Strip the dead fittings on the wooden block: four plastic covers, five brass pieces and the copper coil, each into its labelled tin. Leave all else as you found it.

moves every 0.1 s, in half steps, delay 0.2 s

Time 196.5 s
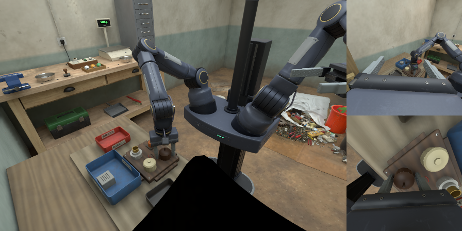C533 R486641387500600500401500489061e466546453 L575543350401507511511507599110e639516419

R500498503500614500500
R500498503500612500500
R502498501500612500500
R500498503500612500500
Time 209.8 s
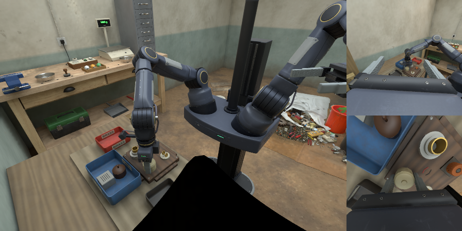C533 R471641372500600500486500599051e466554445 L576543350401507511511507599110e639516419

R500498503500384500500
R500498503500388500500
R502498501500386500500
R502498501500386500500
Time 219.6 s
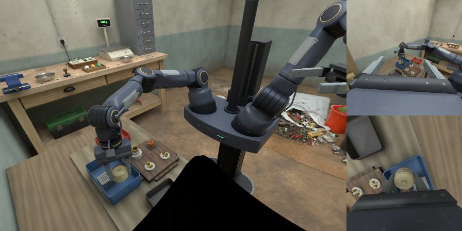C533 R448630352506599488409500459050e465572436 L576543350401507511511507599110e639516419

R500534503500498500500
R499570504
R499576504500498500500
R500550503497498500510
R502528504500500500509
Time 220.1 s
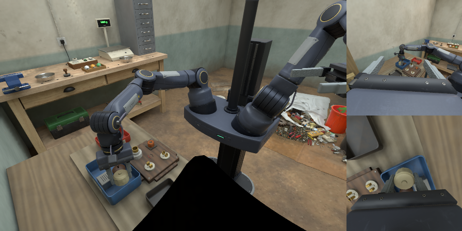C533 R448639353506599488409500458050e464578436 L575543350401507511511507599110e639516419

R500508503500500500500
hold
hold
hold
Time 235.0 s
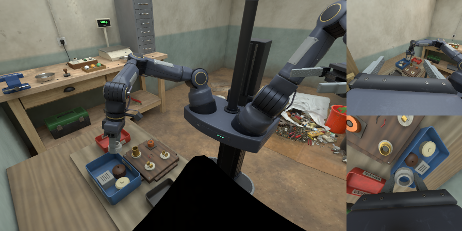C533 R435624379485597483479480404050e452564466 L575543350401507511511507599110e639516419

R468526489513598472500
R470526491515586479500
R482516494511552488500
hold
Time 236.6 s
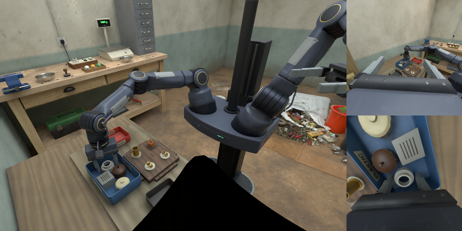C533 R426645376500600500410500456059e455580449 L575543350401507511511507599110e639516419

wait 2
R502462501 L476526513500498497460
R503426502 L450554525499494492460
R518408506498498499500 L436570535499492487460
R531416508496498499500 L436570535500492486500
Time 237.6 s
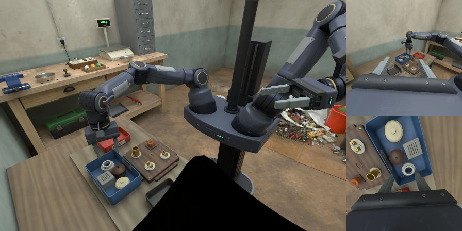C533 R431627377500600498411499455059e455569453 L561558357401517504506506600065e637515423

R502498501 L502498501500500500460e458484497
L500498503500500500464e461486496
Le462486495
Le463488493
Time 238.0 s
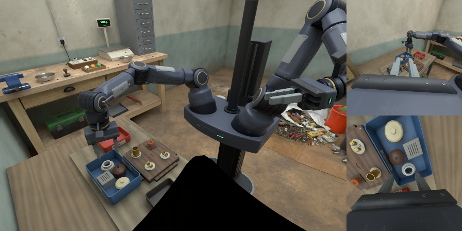C533 R431627377500600498411499455059e455570453 L561558357402517504505506600007e628511423

Le466490493
Le466492493
Le466492493
Le466492493
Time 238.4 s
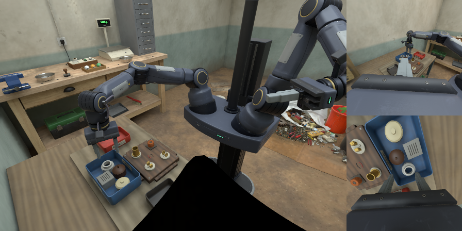C533 R431627377500600498411499455059e455570453 L561558357402517504505506600000e621509422

Le467494491
Le467494491
Le465494490
Le465496490
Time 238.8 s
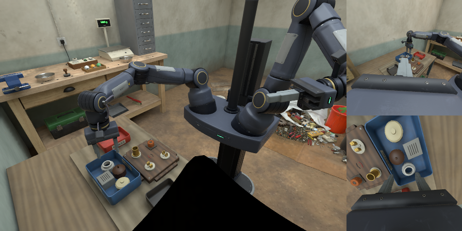C533 R431627377500600498411499455059e455570453 L561558357402517504506506600000e613507421

Le465498490
R512496504496498499464 L494508505501500498500e466498496
R549492508485492497500 L467532518500496493500e472500512
R583490515474488496500 L442558530500490486500e478500531
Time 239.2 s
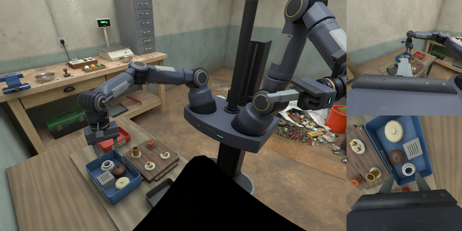C533 R431627377501600497411499455059e455569454 L560559357402517504505506600000e606507420

R604492520464484492500 L429570538500486480500e480502542
R614498520462480485500 L426574538501486478500e484504543
R616504519465478480500 L424576537502486477500e486506540
R618508521472478477500 L427578534503484475500e489506532
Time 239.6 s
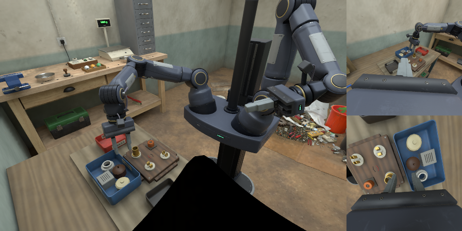C533 R451626381508596475416493446026e449567474 L546573363404529497498505600000e602507427

R614512523479478475500 L431578534505482476500e493504520
R613514524483478473500 L431580534505482476500e495500504
R592514519489482477500 L437576533505484476500e490498486
R564512514495490487500 L445568529505486479500
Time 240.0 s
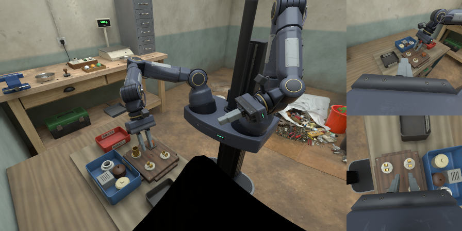C533 R475628386529588462425496434023e447574485 L530589370412545487487503599000e600508430

R543510509499494492500 L445570529504486481500e422506506
R525506506499496494500 L443576531504486481500e363528550
R512502504 L439588533505486479500e346546567
L439592533507486480500
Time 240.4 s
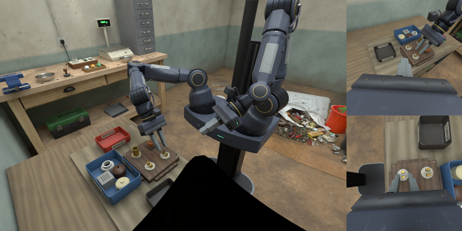C533 R485631388537585462428500430023e446578487 L517605376421558481478502597000e584509432

L442594530507486483500
L446592528506488485500
L451588527507490487500
L461574524504494491500
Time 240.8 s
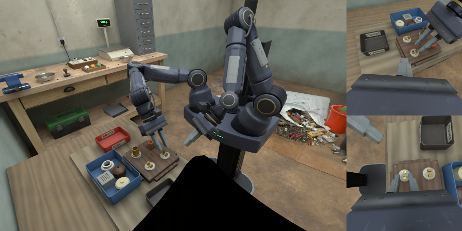C533 R485631388538584462429500430023e446578487 L504625382432569476468501595000e558523443

L476552517503496495500
L490524507
hold
hold
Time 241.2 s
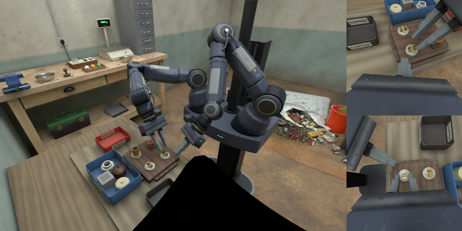C533 R485631388538584462429500430023e446578487 L498637386436573476465500594000e548533447

hold
hold
R503500500
R506500499 L503496500
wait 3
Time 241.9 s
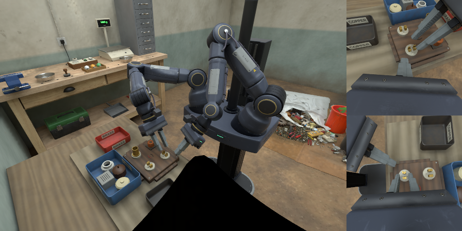C533 R485631388538584462429500430023e446578486 L498636385436573476465500594000e548532447

R503514500 L504512501
R504530501 L506526502
R503532502e496528502 L506528502
R502524501500500500477e497522500 L503520502
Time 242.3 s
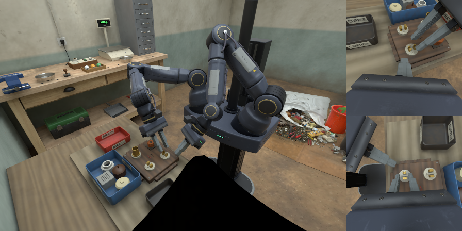C533 R486634388538584462429500430023e446580486 L499639386436573476465500594000e545536448

R503512500 L502512501
hold
R501490498
R502482501
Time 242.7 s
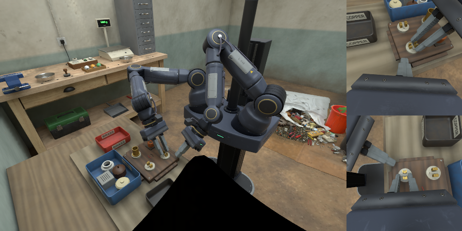C533 R486637388538584462429500430011e445582486 L499640386435572476465500594000e543538450

R504486501
R503492500
hold
hold
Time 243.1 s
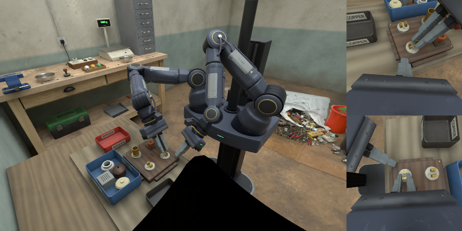C533 R486635388538584462429500430011e445581486 L499640386435572476465500594000e543538450

hold
R479484512499504502500
R454472526499510502500
R428476542500522500500
R411488549500536500500 L502512501
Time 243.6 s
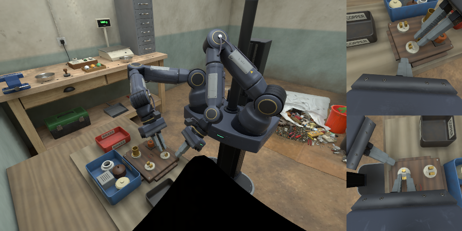C533 R481632391536584460426500433011e446579491 L499640386435572476465500594000e543538450

R400496554500548500500
R399498555500554500500e523478581
R396502556500558500500e526476573
R396504556500558500500e526478563
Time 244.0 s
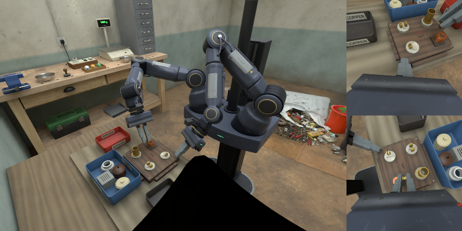C533 R460631402522584451408500460011e449575508 L499640386435572476465500594000e543538450

R395506557502556501500
R400506557502550501500
R417506547500536500500
R435506539500524500500
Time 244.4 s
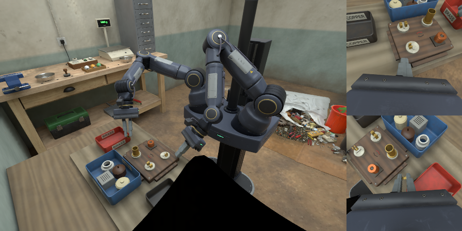C533 R438632413501584446400500498011e454570520 L499640386435572476465500594000e543538450

R465504522499512502500
R488500506500504503500
hold
hold
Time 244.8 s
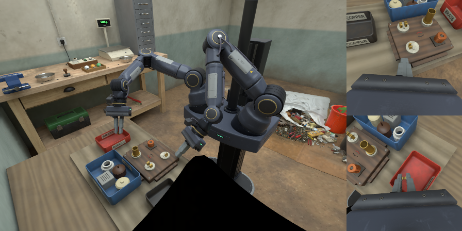C533 R428633418495584446400500510011e456570523 L499640386435572476465500594000e543538450

hold
R501526496
R499552494
R499554494
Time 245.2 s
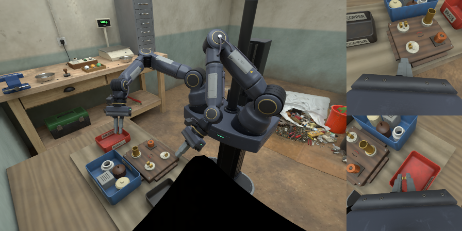C533 R428635418495584447400500510011e455571522 L499640386435572476465500594000e543538450

R501538498500500500510
R503522500500500500508
hold
hold
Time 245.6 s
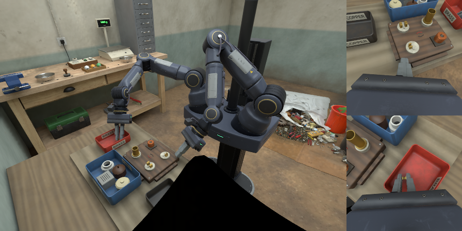C533 R428644417495584446400500510011e454576521 L499640386435572476465500594000e543538450

hold
hold
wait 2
R501460498
R509424494500498500504e509468504
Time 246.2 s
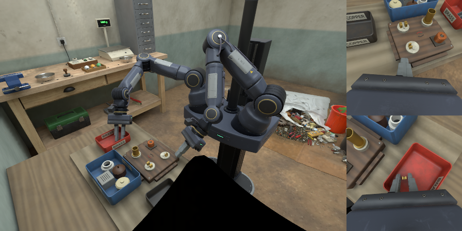C533 R428645417495584446400500510019e454576521 L499640386435572476465500594000e543538450

R541418478500490500500
R574438459500478500500
R594460444500466500500
R605476440500458500500
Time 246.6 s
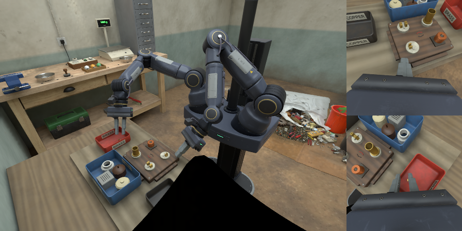C533 R436630413499584446400500502023e455569520 L499640386435572476465500594000e543538450

R605488440500454500500
R608496439500448500500
R608502442500448500500
R611504442498448499500e474536423
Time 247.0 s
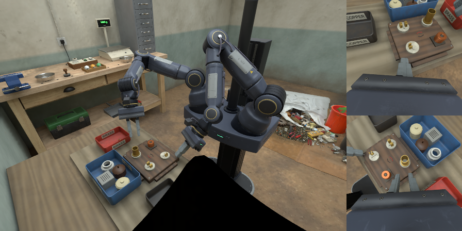C533 R458627401516584449405500469023e450570509 L499640386435572476465500594000e543538450

R608508442498452499500e479538413
R600512446500458500500
R584514455500468500500
R564512465500480500500
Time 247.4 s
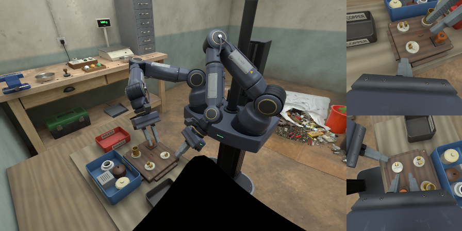C533 R480629389533584458422500438023e446577491 L499640386435572476465500594000e544538450

R540508479500490500500
R519502491500496500500
R507500497500498500500
hold
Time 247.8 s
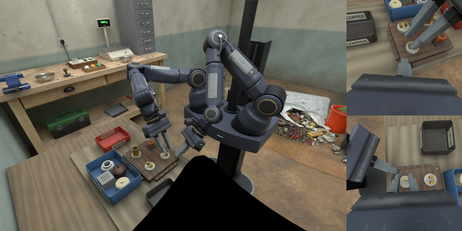C533 R489631384538584461429500430023e446578482 L499640386435572476465500594000e544538450

hold
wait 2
R501514498
R500530497
R500532500
